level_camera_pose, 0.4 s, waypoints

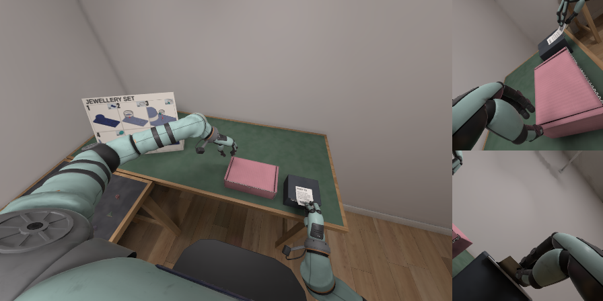R 283 532 205, 24 50 83, 14 -86 48, 0, tips 13 32 104, 18 41 105, 4 42 105. L 4 499 418, 9 100 1, -98 10 -16, 21, tips 13 -23 105, 18 -56 105, 3 -56 106. Base. Head 16 47. Camera 627, -1 75 66, 100 1 0
R571633301524550583514414548000t500500500i500500500m500500500 L501625354509600501402510484021t500500500i500500500m500500500 B500500500 E500500

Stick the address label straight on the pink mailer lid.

R570620304524550583514414548000t501506498i500496499m500499499 L498624354506600502409506458021
